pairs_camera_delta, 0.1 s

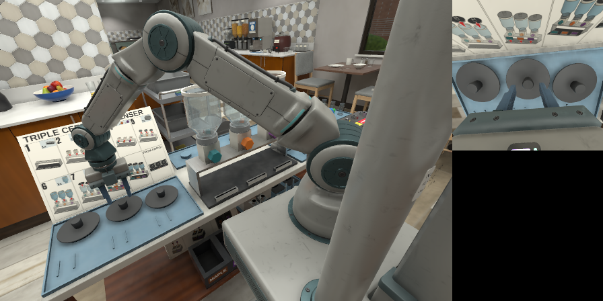R -348 149 663, 7 86 50, 84 -32 43, 49. Base. Camera 502, -7 -86 -50

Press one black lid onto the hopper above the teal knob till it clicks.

position x=+2 y=+16 z=+10 | base forward=+0 left=+0 turn_left=+0.0
